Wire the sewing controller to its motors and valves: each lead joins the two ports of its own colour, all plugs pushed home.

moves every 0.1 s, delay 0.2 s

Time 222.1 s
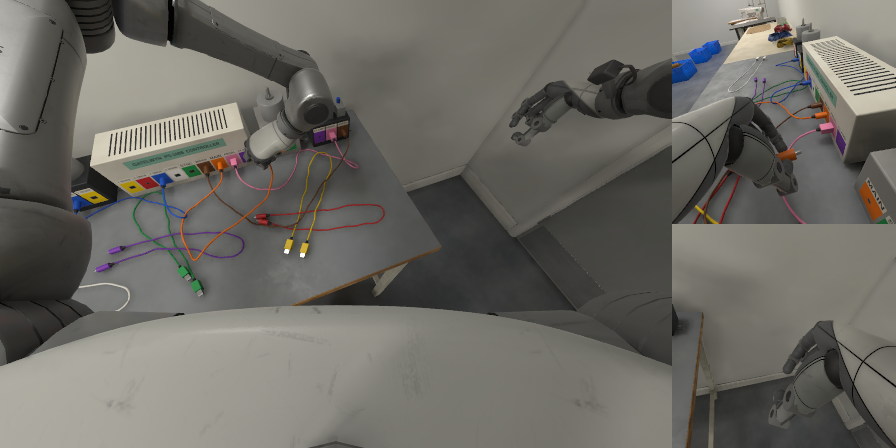C562 R596584356467594509525500597013t516530622i518571623m507547580r489544571e648513254 L451613363478591534584500554003t518462622i519436623m507451568r489454560e421520336 E500562

L526519531501510500500t500492497i501508497
L505525528501508500500t500490496i501509496
L485528521502505499500t500489496i502511495
L477526514t500487495i502512494
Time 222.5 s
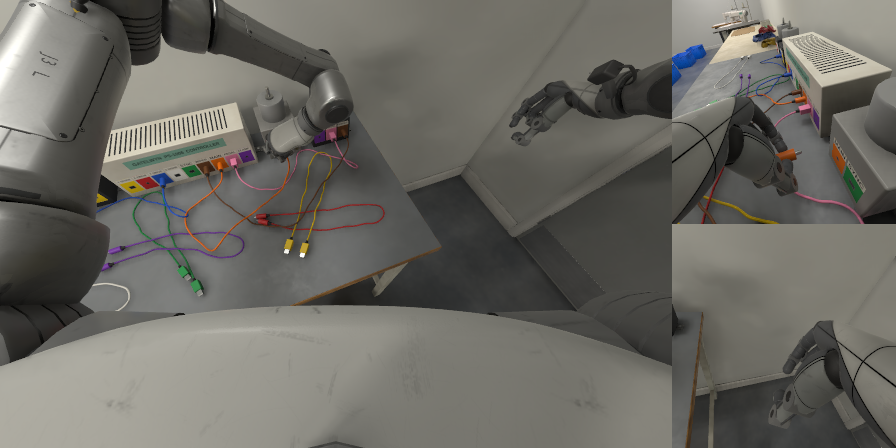C562 R596585356467594509525500597013t516530622i518571623m507547580r489544571e648513254 L462618375481591536589501545003t518462622i519436623m507451568r489454560e433526339 E500562

L480522508501501500500t501486494i503513493
L486517506t501486494
L493512504t500486495
L496506501t500490497i501509496m500500499
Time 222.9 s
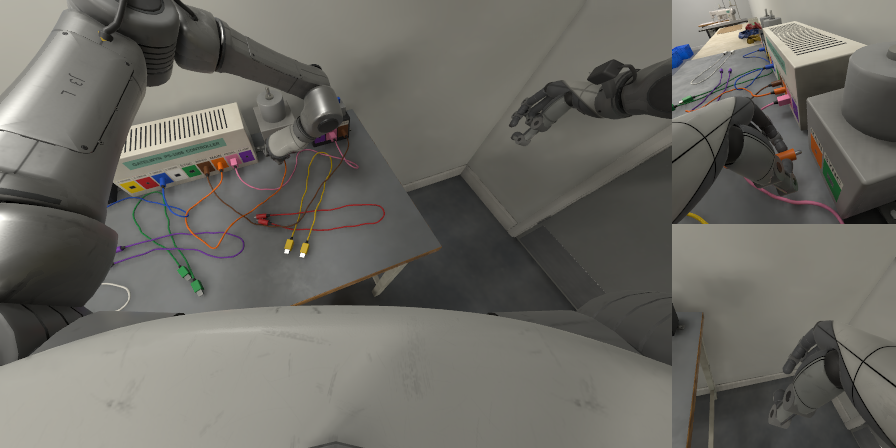C562 R596584355467594509525500597013t516530622i518571623m507547580r489544571e649513254 L456629382483591538591500541002t518462622i519437623m507451568r489454560e432533340 E500562

Lt499494498i499505498
L498499499t500494498
Lt500493498
Lt500493498i501506498
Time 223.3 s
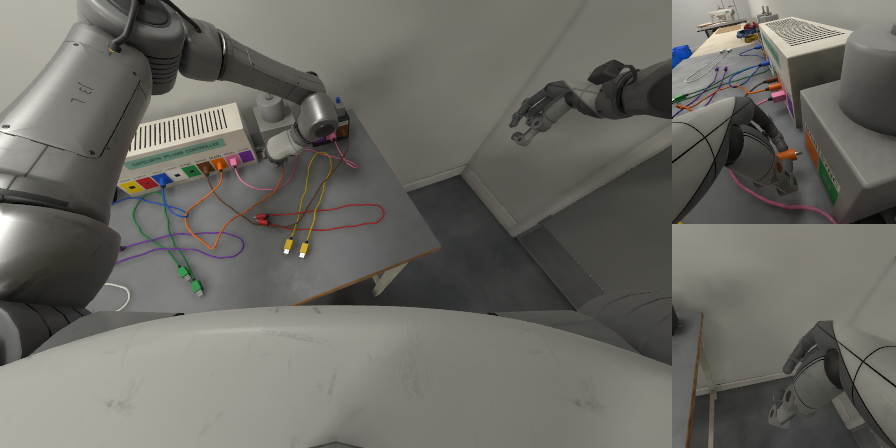C562 R596584355467594509525500597013t516530622i518571623m507547580r489544571e648513253 L454632383482591538591500541002t518462622i520436623m507451567r489454560e431536340 E500562

Lt500493498
L500499500t500493498m500500501
Lt500493498
Lt500493498
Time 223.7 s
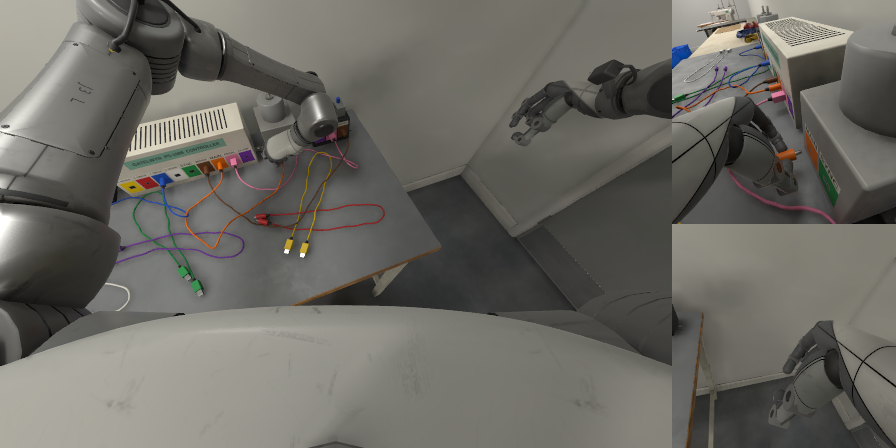C562 R596584355467594509525500597013t516530622i518571623m507547580r489544571e648513253 L454632383483591538591500541003t518462622i519436623m507451567r489454560e431536340 E500562

Lt500493497
Lt500493497
Lt500494497
L498500501500501499500t499494498
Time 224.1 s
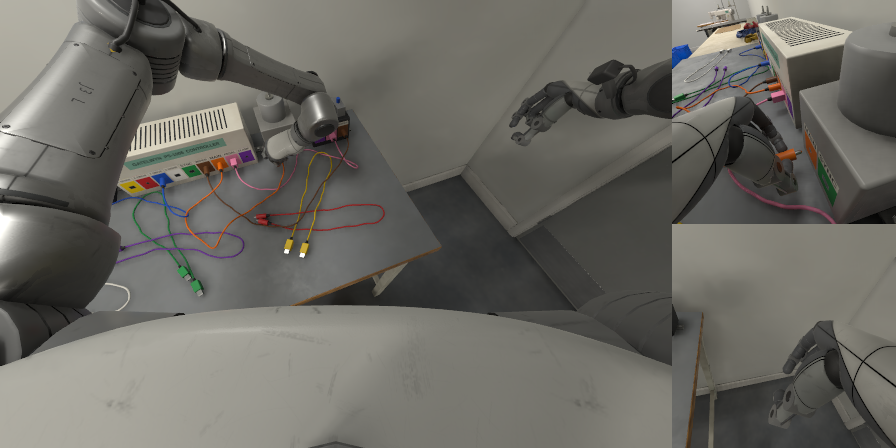C562 R596584355467594509525500597013t516530622i518571623m507547580r489544571e648513254 L454632383483591538591500541002t518462622i519436623m507451568r489454560e431536340 E500562

L498501504499503499500t499494498
L498500505499503499500t499494498
L498499504t499494498
L498499503500501500500t499494498
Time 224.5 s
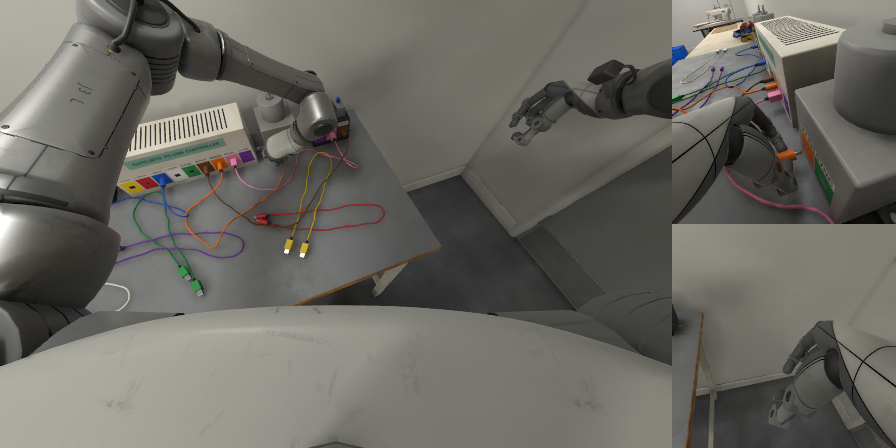C562 R596584355467594509525500597013t516530622i518571623m507547580r489544571e648513254 L454633385484591538592500538003t518462622i519436624m507451568r489454560e431536340 E500562

L498499502t499494498
L498498502t499494498i501507497
Lt499494498
L498500500t499494498
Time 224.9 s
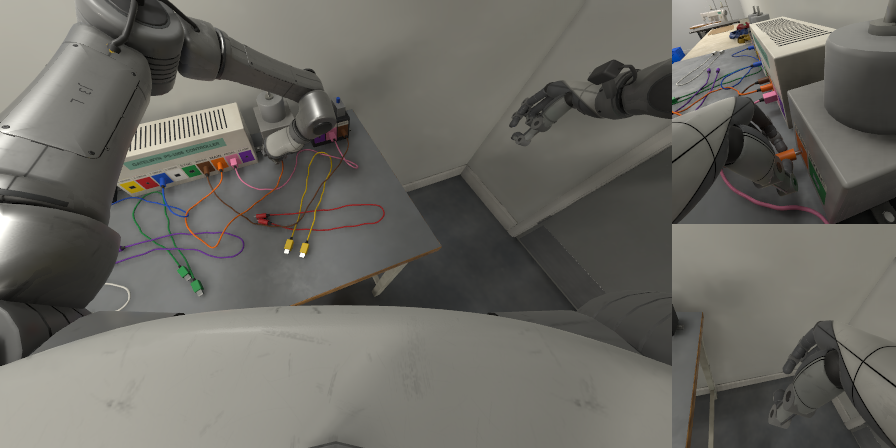C562 R596584355467594509525500597013t516530622i518571623m507547580r489544571e648513253 L453633386485591538593500537003t518462622i519436624m507451568r489454560e431536340 E500562

L497503499t499494498
L497503499t499494498
L498501500t499494498
Lt499493498
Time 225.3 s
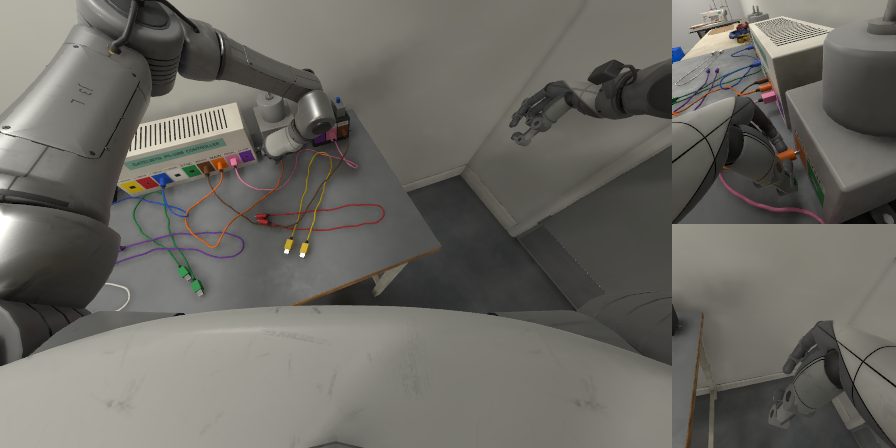C562 R596584355467594509525500597013t516530622i518571623m507547580r489544571e648513254 L453633387485591538593500537003t518462622i519436623m507451568r489454560e430536340 E500562

L499498501t499493498
Lt499492498i501507497
Lt500491497i502509496
Lt500489496i502511495
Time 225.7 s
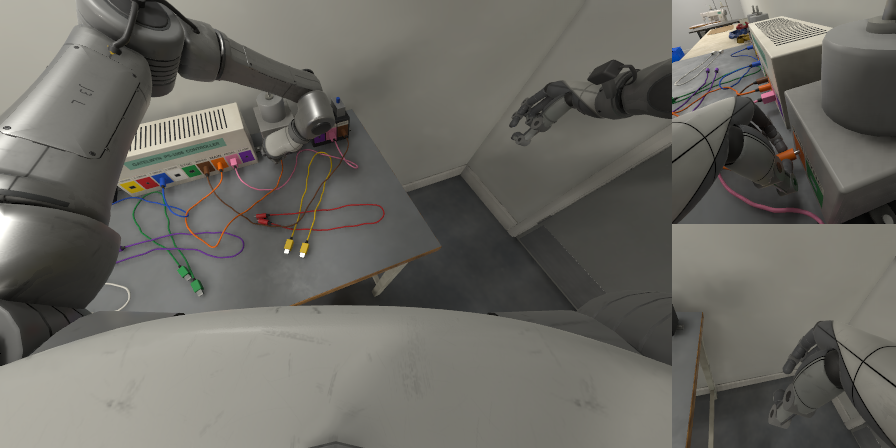C562 R596584356467594509525500597013t516530622i518571623m507547580r489544571e648513254 L452633387485591538593500537003t518462622i519436623m507451568r489454560e430536340 E500562

Lt500488495i502512494
Lt500485495i502514493
Lt502476489i505522486m500501501r500500501
L499499501t503470485i507528481
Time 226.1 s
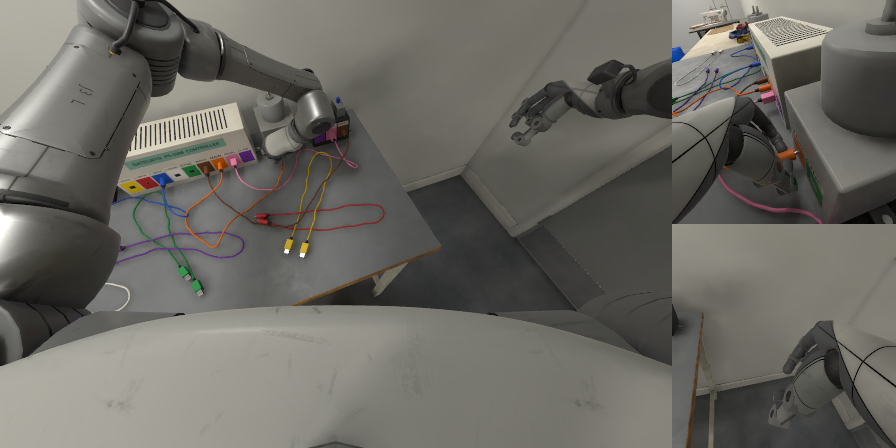C562 R596584356467594509525500597013t516530622i518571623m507547580r489544571e648513254 L453633387485591538593500537002t518462621i519437623m507451568r489454560e430536340 E500562

L498499502t503470484i507529480
L497499504t503470485m500500499r500500499
L496499506t502471485
L496499508t502471485
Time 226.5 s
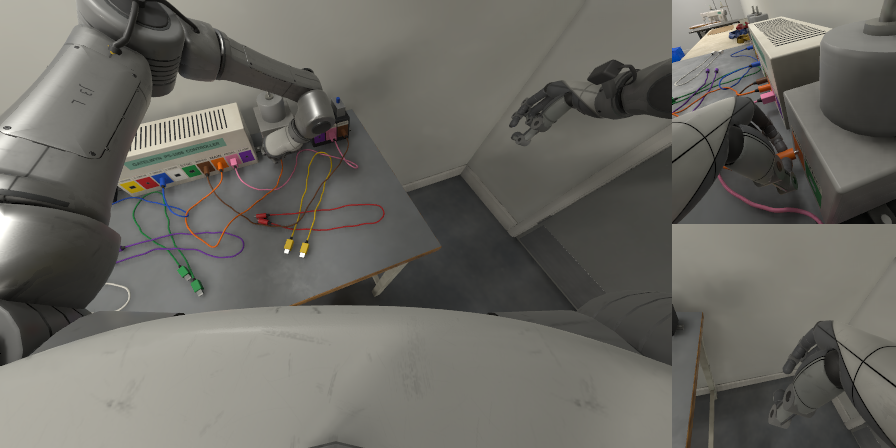C562 R596584356467594509525500597013t516530622i518571623m507547580r489544571e648513254 L452633387485591538593500537000t518460621i519437623m507452569r489453561e430536340 E500562

L495499509t502471485
L495499508t502471486
L495500508t502471486
L494503507t503470485
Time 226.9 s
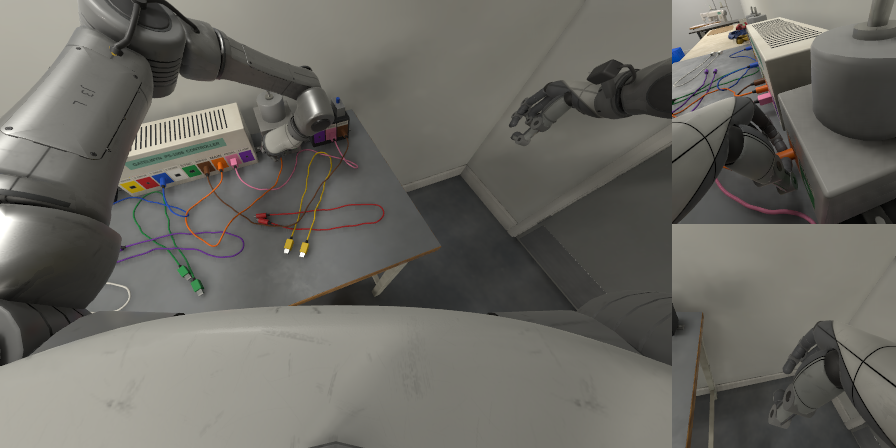C562 R596584356467594509525500597013t516530622i518571623m507547580r489544571e648513254 L452633389485591538593500537000t518460621i519437622m507452568r489454560e430537341 E500562

L494504507t503470485i506528481
L493505506t503470486
L495504504t503470486
L497502501t503470486i506528482
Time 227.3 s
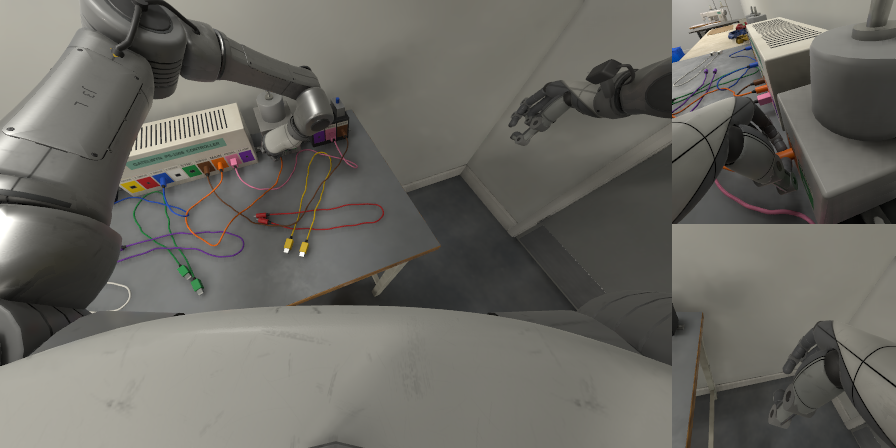C562 R595584356467594509525499597013t516530622i518571623m507547580r489544571e648513255 L451633390485591538593500537000t518460620i519437622m507452568r489454560e430537341 E500562

L498500499t503470486
L498500499t503470486
Lt503470486
L498500500t503470486
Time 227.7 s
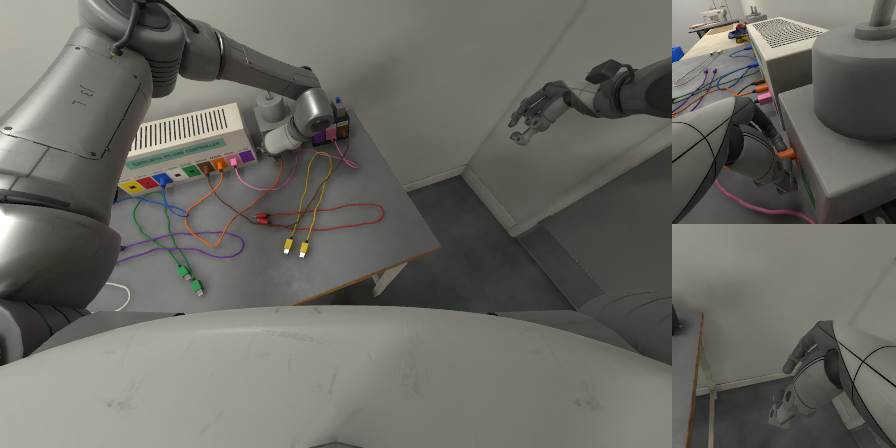C562 R595585356467594509525500597013t516530622i518571623m507547580r489544571e648513255 L452633389485591538593500537000t518461621i519437622m507452568r489454560e430537340 E500562

L498500500t503470486
L498500500t503470485
Lt503473487i506526484
Lt501487495i502513494
Lt500501500i500501500
Li500499500
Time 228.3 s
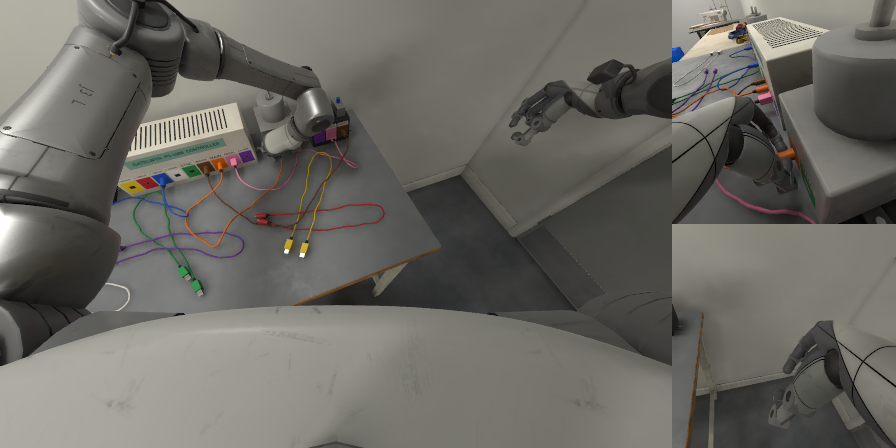C562 R596584356467594509525500597013t516530622i518571623m507547580r489544571e648513254 L452633389485591538593500537000t518460621i519437622m507452568r489454560e430536340 E500562

hold
Lt500499500i500499500
Lt500501500i500499500
Lt499505500i499495500m500500502r500501502
Lt499507500i499494500m500501506r500502505
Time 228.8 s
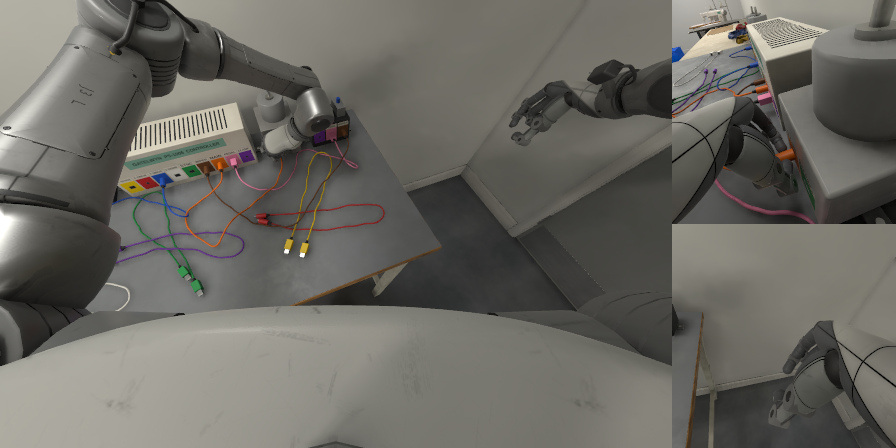C562 R596584356467594509525500597013t516530622i518571623m507547580r489544571e648513254 L452633389485591538593500537004t518463621i519435623m507452568r489454560e430536340 E500562

Lt499506501r500503507
Li500498501m500500507r500502507
Lt500501501m500500506r500501506
Lm500500506
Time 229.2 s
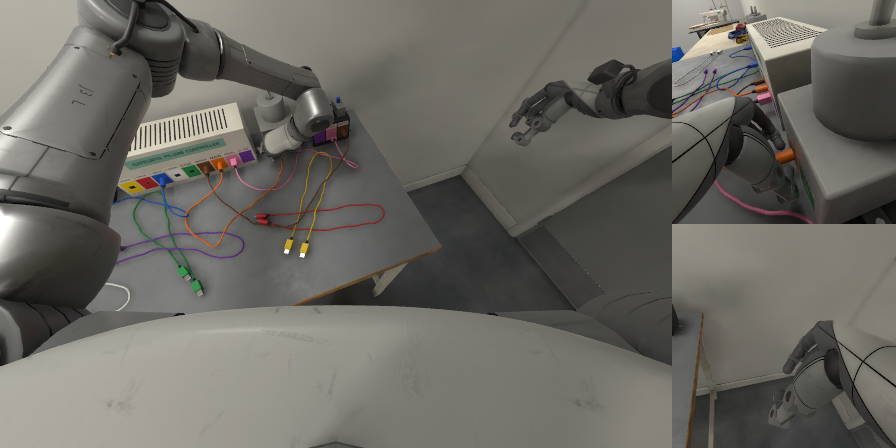C562 R596584355467594509525500597013t516530622i518571623m507547580r489544571e648513253 L452633389485591538593500537013t516470622i518429623m507453573r489456566e430537340 E500562

hold
Lr500500501
L500497497
L501495495
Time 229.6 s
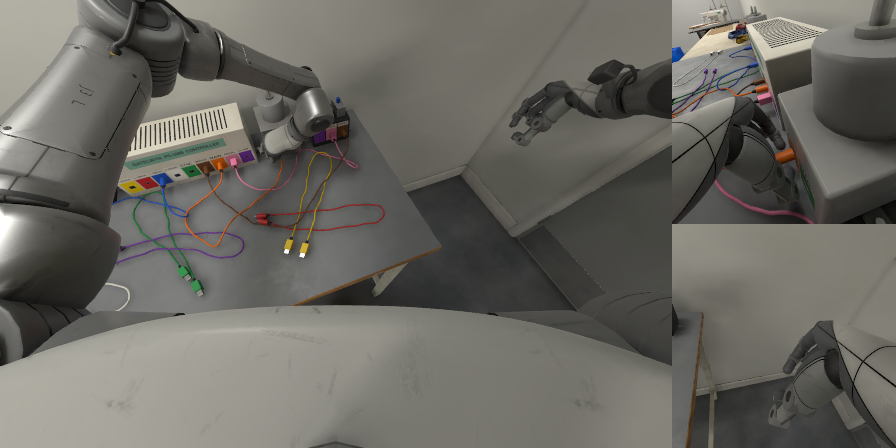C562 R596584355467594509525500597013t516530622i518571623m507547580r489544571e648513253 L452633389485591538593500537013t516470622i518429624m507453580r489457571e430537340 E500562

L502492492
L503488488
L505483483
L506480480
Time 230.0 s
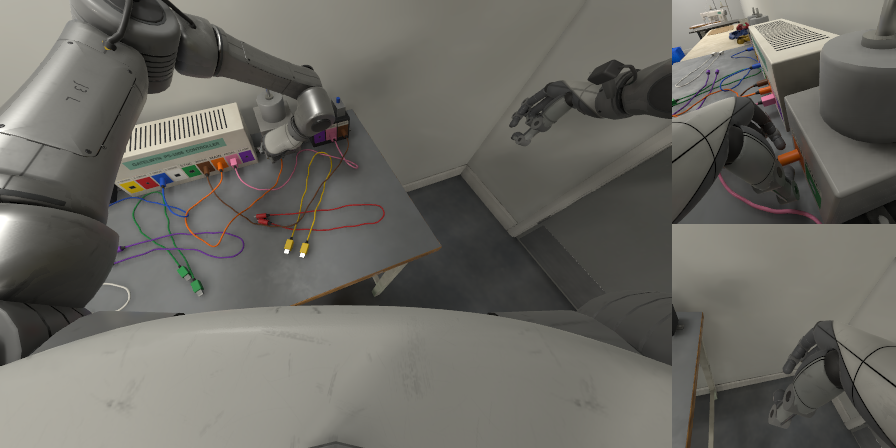C562 R596584355467594509525500597013t516530622i518571623m507547580r489544571e648513253 L453631386485591538593500537013t516470622i518429624m507453580r489457571e430535340 E500562

L506480482
L505484484
L503490490
L501496495
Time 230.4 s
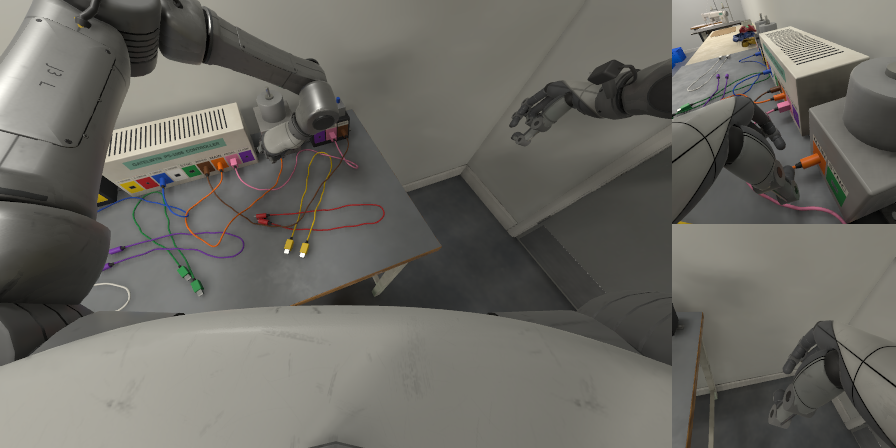C562 R596584355467594509525500597013t516530622i518571623m507547580r489544571e648513254 L455623379485591538593500537013t516470622i518429624m507453580r489457571e428529339 E500562

hold
hold
L493489490
L486479480500498500500
L476474475500490500500
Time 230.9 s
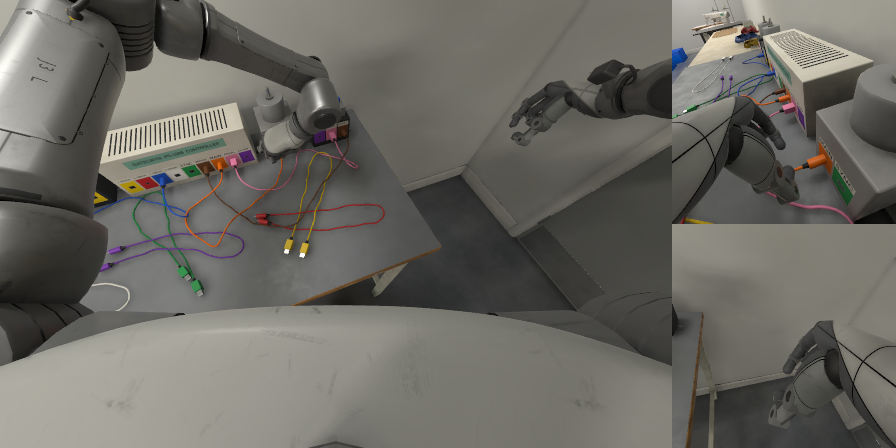C562 R596584356467594509525500597013t516530622i518571623m507547580r489544571e648513254 L456622378485591538593500537013t516470622i518429624m507453580r489457571e428527339 E500562

L469477476500481500500
L464481479500474500500e474491492
L461485482499471500500
L460488485499470500500
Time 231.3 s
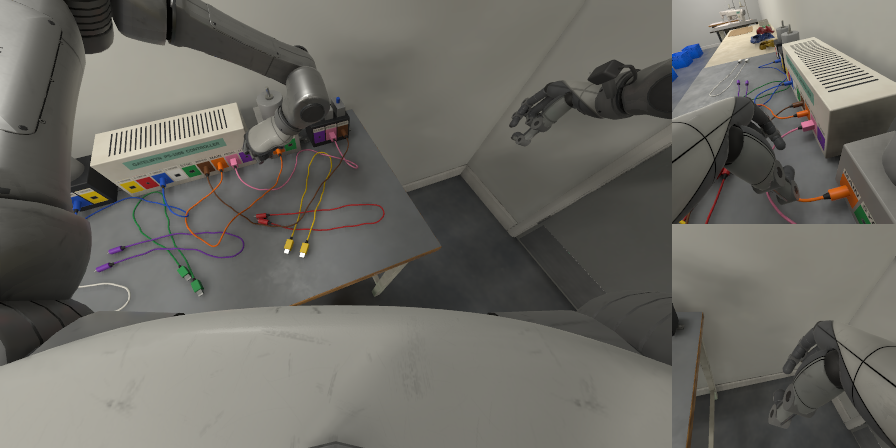C562 R596584356467594509525500597013t516530622i518571623m507547580r489544571e648513254 L448613369480591536587500549013t516470622i518429624m507453580r489457571e419520336 E500562

L459492487499470500500
L459494488500469500500
L459497489500470500500
L461498490500471500500
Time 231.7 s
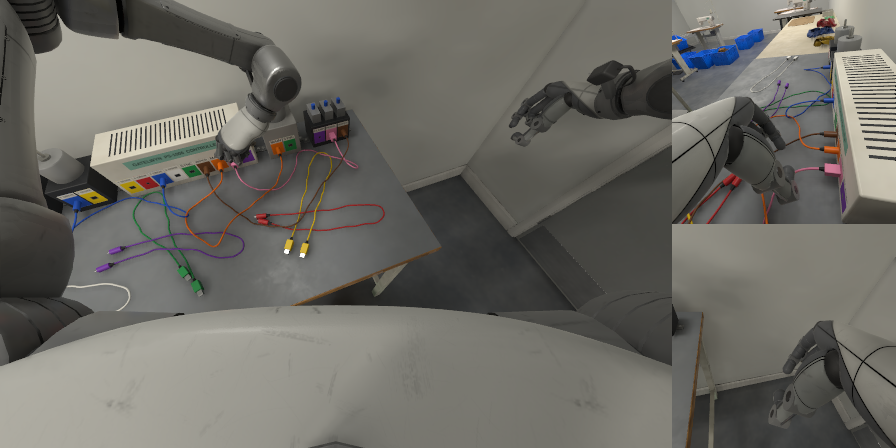C562 R596585356467594509525500597013t516530622i518571623m507547580r489544571e648513254 L431608362468591524560500580013t516470622i518429624m507453580r489457571e406519331 E500562

L462501491500473500500
L465502492500476500500
L467504492499479500500
L473506492500486500500
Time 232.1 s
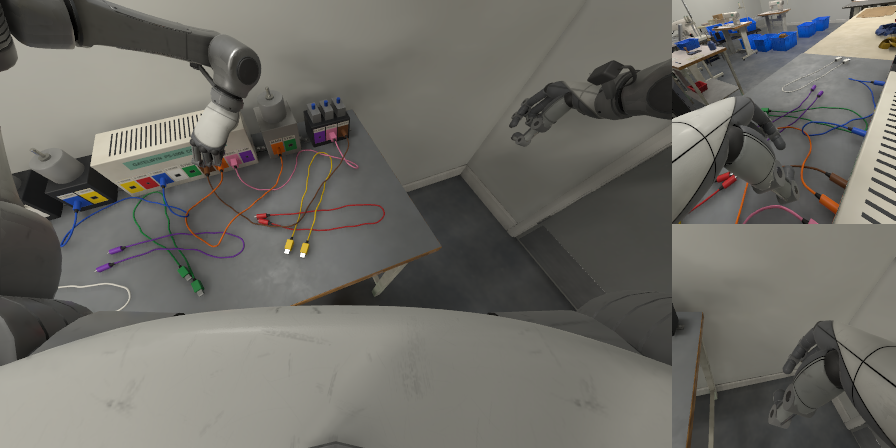C562 R596585356467594509525500597013t516530622i518571623m507547580r489544571e649513254 L415607357461591509522499598013t516470622i518429624m507453580r489457571e393522326 E500562

L479507493500493500500
L489504495
L496501498
hold
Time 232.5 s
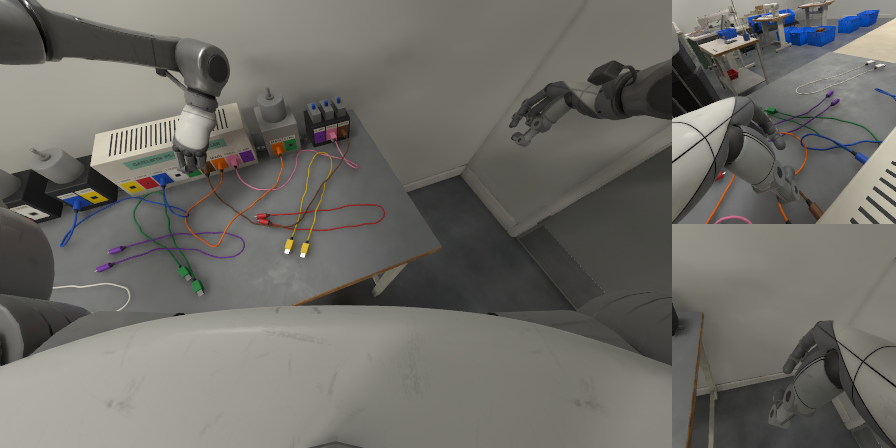C562 R596585356467594509525500597013t516530622i518571623m507547580r489544571e649513254 L404610354460592500500500600013t516470622i518429624m507453580r489457571e385524321 E500562

hold
B500500501
B500500509
B500500524
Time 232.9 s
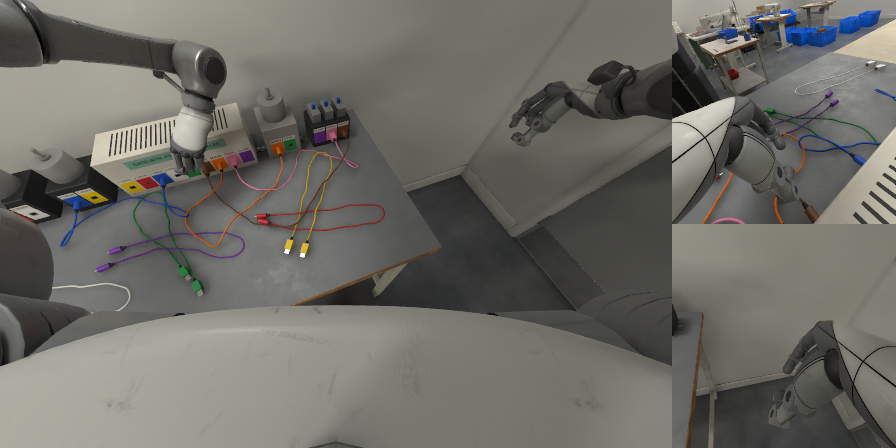C562 R596585356467594509525500597013t516530622i518571623m507547580r489544571e649513254 L403610354460591500500500600013t516470622i518429624m507453580r489457571e385525321 E500562

B500501542
B500501556
B500501565
B500501569
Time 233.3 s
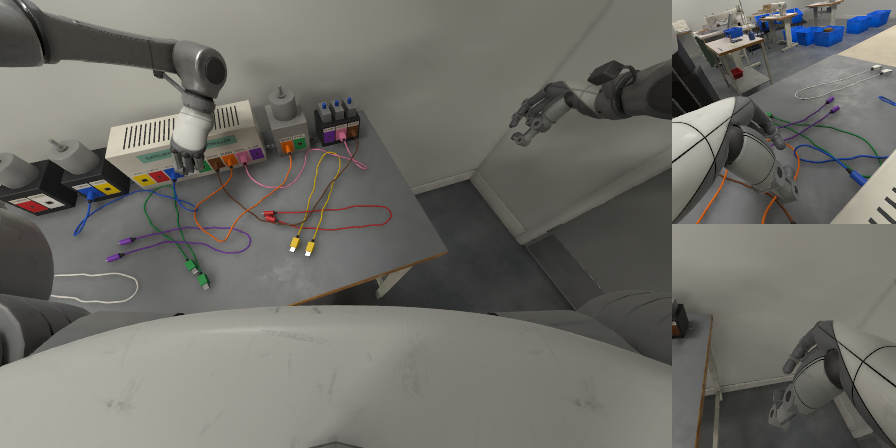C562 R596585356467594509525500597013t516530622i518571623m507547580r489544571e648513254 L403610354459591500500500600013t516470622i518429624m507453580r489457571e384525321 E500562

L500499498 B500501568
B500501562
B500501551
B500501535
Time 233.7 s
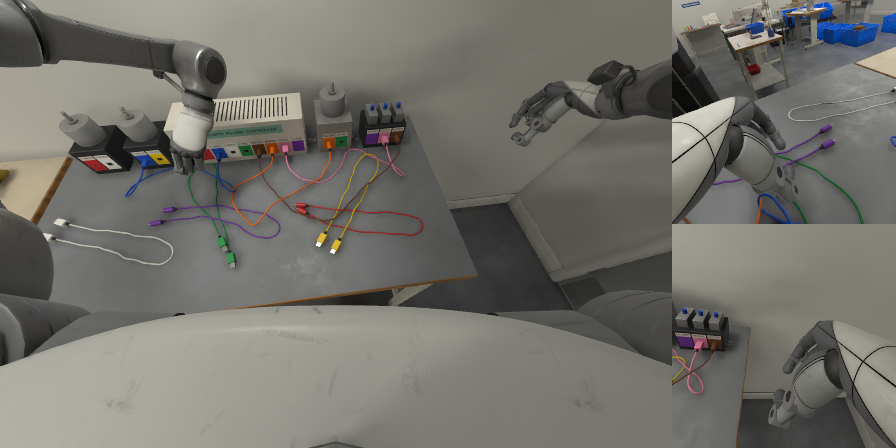C562 R596585355467594509525500597013t516530622i518571623m507547580r489544571e649513253 L403610354460591500500500600013t516470622i518429624m507453580r489457571e385525321 E500562

B500500517
hold
hold
hold
